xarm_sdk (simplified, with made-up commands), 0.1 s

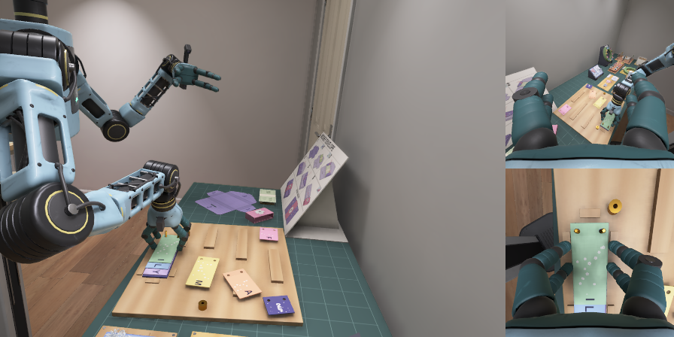R 318 -125 34, 14 29 -95, 89 -45 0, 50, tips 19 -33 131, 19 33 131, -19 34 131, -19 -34 131. L 452 76 453, 10 -98 -16, -99 -11 8, 112, tips 19 66 131, 19 -66 131, -19 -66 131, -19 66 131. Base. Camera 152 -887 481, 45 84 -29, 89 -45 7
right.set_servo_cartesian([317.8, -125.1, 33.6, -179.8, -18.8, 63.3])
right.set_gripper_position(383)
right.move_thumb(18.6, -33.2, 131.2)
right.move_index(18.6, 33.4, 131.0)
right.move_middle(-18.6, 33.9, 131.3)
right.move_ring(-18.6, -34.0, 131.2)
left.set_servo_cartesian([451.8, 76.2, 452.8, 154.3, -79.6, -58.4])
left.set_gripper_position(850)
left.move_thumb(18.6, 66.1, 131.0)
left.move_index(18.6, -66.2, 131.0)
left.move_middle(-18.6, -66.2, 131.0)
left.move_ring(-18.6, 66.2, 131.0)
base.move(0.0, 0.0, 0.0)

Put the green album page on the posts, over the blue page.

right.set_servo_cartesian([317.9, -125.1, 33.3, -179.8, -18.8, 63.3])
right.set_gripper_position(503)
right.move_thumb(18.6, -41.2, 131.2)
right.move_index(18.6, 41.4, 131.0)
right.move_middle(-18.6, 35.9, 131.2)
right.move_ring(-18.6, -36.0, 131.2)
left.set_servo_cartesian([451.9, 76.3, 452.8, 154.4, -79.7, -58.5])
base.move(-0.1, 0.1, 0.0)
